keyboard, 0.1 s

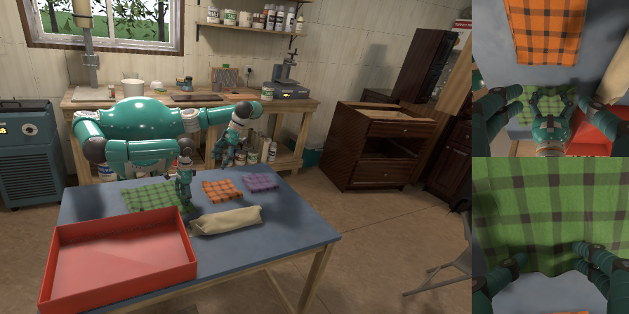R -148 671 887, -2 100 1, -49 -1 87, 54, tips 0 -36 145, 12 35 147, -12 35 146. L -12 519 957, -33 93 -16, 42 0 -91, 67, tips 0 43 145, 12 -42 146, -12 -42 146. Base. Camera 689, 5 46 89, 99 -11 0

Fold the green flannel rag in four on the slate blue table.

R> x12 thumb 0 6 -1 index 0 -5 -1 middle 0 -5 -1
